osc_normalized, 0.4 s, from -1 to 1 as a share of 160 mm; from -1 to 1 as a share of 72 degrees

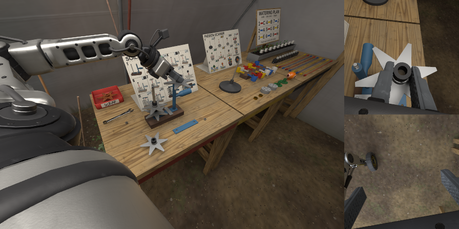R 160 -553 1091, 0 0 -100, 0 -100 0, 110. L 466 356 1058, 69 -32 -65, -43 -90 0, 24. Base. Head 42 43. Camera 101 56 1299, 54 50 -68, 68 -74 0

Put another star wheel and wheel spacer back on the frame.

[0.000, 0.000, 0.000, 0.000, 0.000, 0.000, -1.00, -0.275, 0.398, 0.043, -0.004, 0.002, -0.266, 0.99, 0.000, 0.000, 0.000, 0.000, 0.000]
